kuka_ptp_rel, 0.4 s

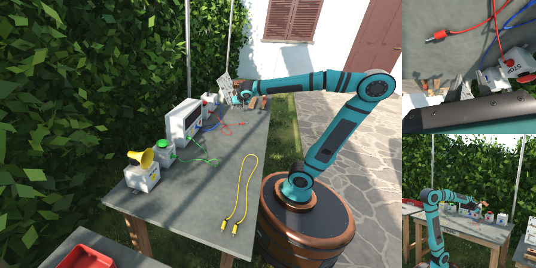R joints 6 -17 123 -38 51 66, 555 -156 121, 39 -51 -77, 80 60 0, 32. Camera 291 1038 618, 34 -79 -51, -91 -41 1

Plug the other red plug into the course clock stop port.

PTP_REL {A1 -1.81, A2 0.82, A3 -1.23, A4 -1.28, A5 11.31, A6 14.43}
